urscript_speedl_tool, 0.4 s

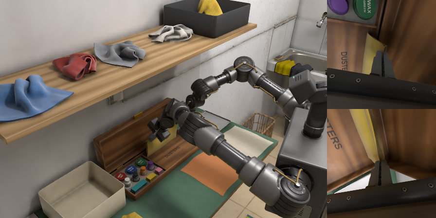R 75 933 1414, -41 84 36, -63 -55 55, 3. L -61 934 1256, -41 84 36, -63 -54 55, 2. Base. Camera 1060, 0 52 86, 100 0 0

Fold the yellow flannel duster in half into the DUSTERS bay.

speedl(in_tool([-0.002, -0.056, 0.004, 0.00, 0.00, 0.00]), a=5) # right
rq_move(249) # right
speedl(in_tool([0.000, -0.054, 0.005, 0.00, 0.00, 0.00]), a=5) # left
rq_move(250) # left
set_base([0.000, 0.000, 0.000])
